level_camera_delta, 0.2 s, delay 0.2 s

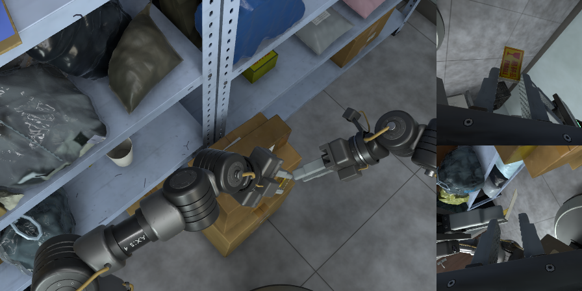R 205 833 284, -73 67 -16, 65 74 14, 26. L 161 848 273, 66 74 15, 46 -55 70, 27. Camera 1646, 3 92 39, 100 -3 0

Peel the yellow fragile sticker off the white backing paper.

R500500500 L501499502448441488494
